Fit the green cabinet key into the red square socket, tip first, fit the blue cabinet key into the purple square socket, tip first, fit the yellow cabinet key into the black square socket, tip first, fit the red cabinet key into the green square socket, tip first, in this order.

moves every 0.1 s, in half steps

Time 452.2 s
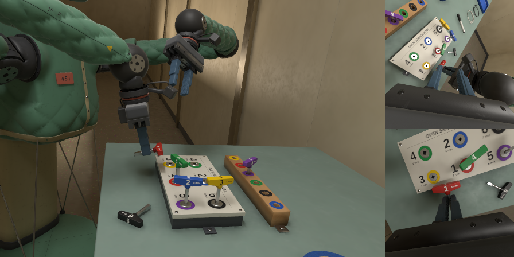C516 R478570428527596504516500401008e360469372 L493532442494573432432447449036e533503599

R516460515507478468500
R517458516508478470500
R517458516510478471500
R516460515510478471500
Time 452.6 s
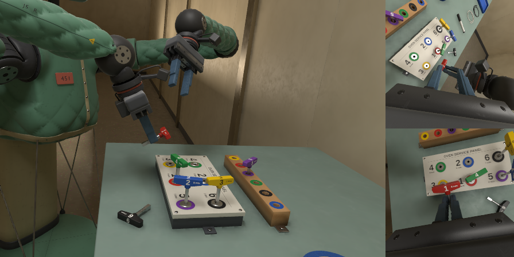C516 R482562431545588515531500405008e350476367 L493533442494574432432447449036e533503599

R517460516510478471500
R515458517513478472500
R513456518515478471500
R512456516516478473500
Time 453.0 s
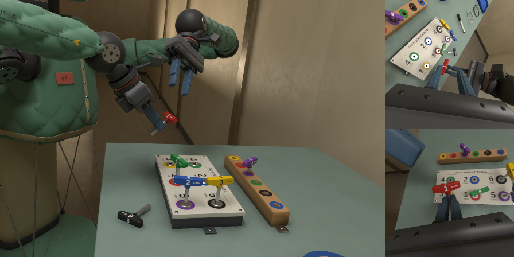C516 R485554434559575531546500411008e342486364 L493533442494574432432447449036e533503599

R512458516516478473500
R511462515513482476500
R508468512513486481500
R504476509509490487500
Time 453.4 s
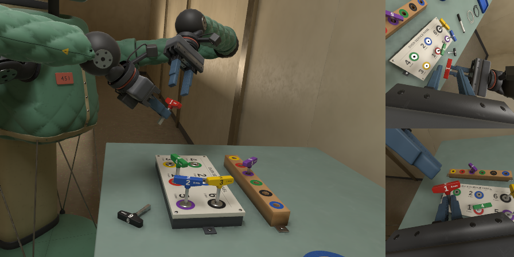C516 R488547436565561545557500418008e337496361 L493533442494574433432447449036e533503599

R502486508506492493500
R501490506
hold
hold
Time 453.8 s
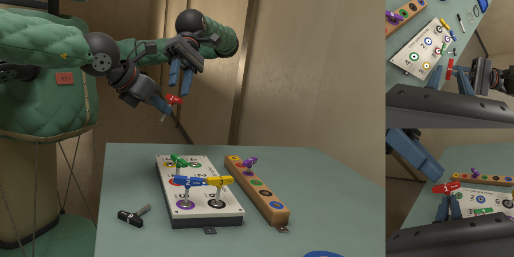C516 R488545436565558549560500420008e337498360 L493533442494574432432447449036e533503599

hold
hold
L497502499
L496508495499500503494
L493516490
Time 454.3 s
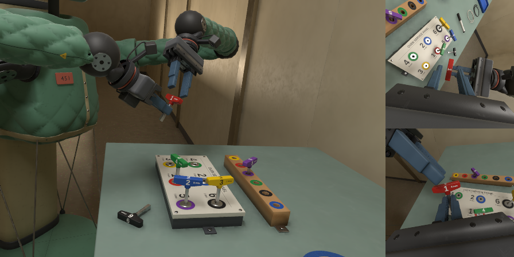C516 R488545436565558549560500420008e337498360 L493534441493573432433446449030e533504598

L491520486498500501490
L490520485
L490518487498500501500
L492514493
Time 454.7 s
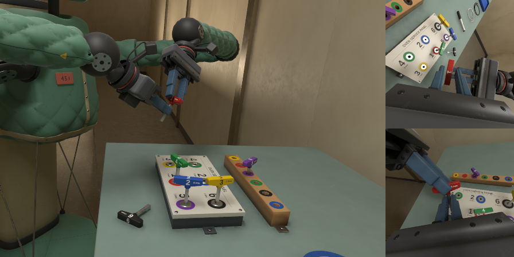C516 R488545436565558549560500420008e337498360 L491539437493573432433446449026e534506595

L496508497
hold
hold
L499496503500500500474
hold
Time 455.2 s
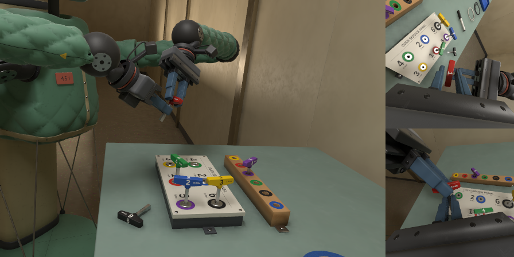C516 R488545436565558549560500420008e337498360 L491540437493573432433446449026e534507594

hold
hold
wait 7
L498496505
hold
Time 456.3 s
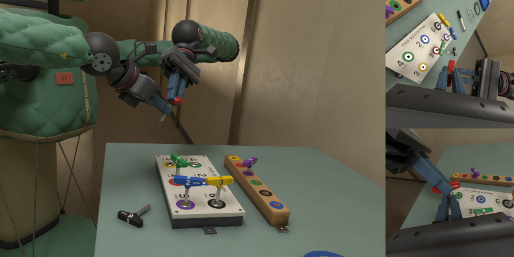C516 R488545437565558549560500420008e337498360 L491540437493573432433446449012e534507594

hold
R499498503
R499498503500500500522
hold
L499496503
hold
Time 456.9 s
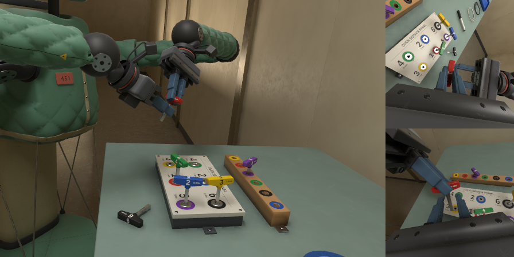C516 R488546437565558549560500420030e337498360 L491540437493573432433446449012e534507594

hold
hold
R490490498 L502502504501496497500
R481482489 L509508505506492495500
